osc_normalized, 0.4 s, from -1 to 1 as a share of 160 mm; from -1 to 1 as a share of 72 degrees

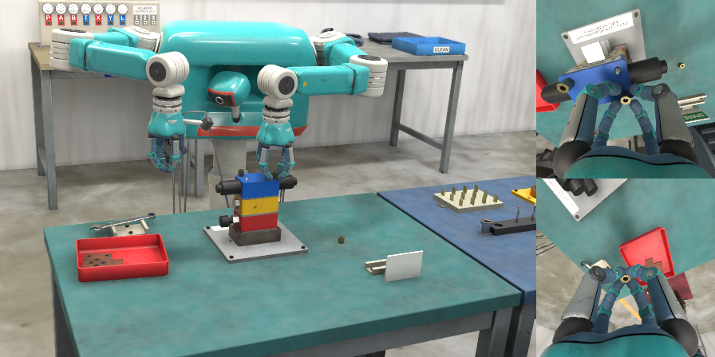R 525 -219 207, 0 -1 -100, 41 -91 1, 2, tips 0 -8 122, 8 0 122, 0 7 121, -9 0 121. L 496 28 177, -1 3 -100, -67 74 3, 21, tips 0 17 123, 17 0 123, 0 -17 123, -17 0 123. Base. Camera 1977 -307 707, -92 20 -34, 19 98 5

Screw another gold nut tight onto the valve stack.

[0.000, 0.000, 0.000, 0.000, 0.000, 0.000, 1.00, 0.000, 0.006, 0.002, 0.000, 0.000, 0.000, 0.000, 0.000, 0.000, 0.000, 0.000, 0.000, 0.000, -0.005, -0.003, 0.006, -0.016, 0.539, 0.86, 0.000, -0.038, 0.005, -0.037, 0.000, 0.000, 0.000, 0.048, -0.003, 0.046, 0.000, 0.000, 0.000, 0.000, 0.000]
